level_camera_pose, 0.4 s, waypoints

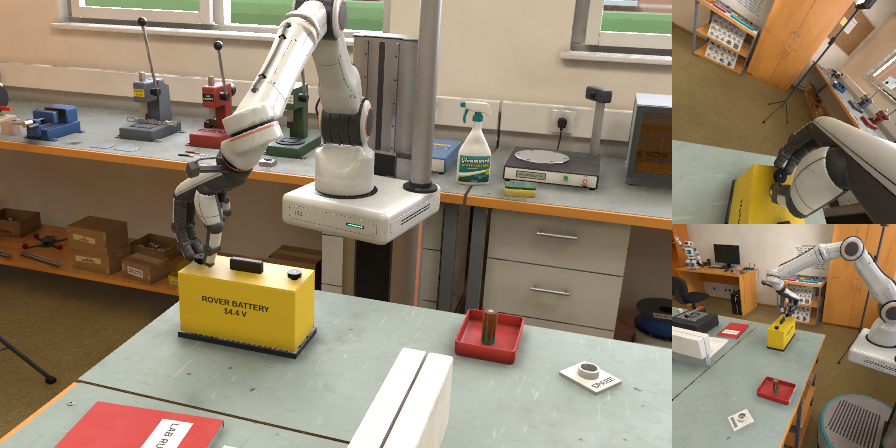R -242 528 1323, 0 100 -1, -70 1 71, 24, tips 22 44 176, 34 90 178, 9 89 177, -14 61 83, -31 59 74. Base. Camera 686, 1 33 94, 100 -2 0
R440632581500600499430501571024t500500500i500500500m500500500r500500500l500500500 B500500500

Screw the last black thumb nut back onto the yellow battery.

R440632581500600499400500499026t500499500i500501500m500501500r500499503l501499503
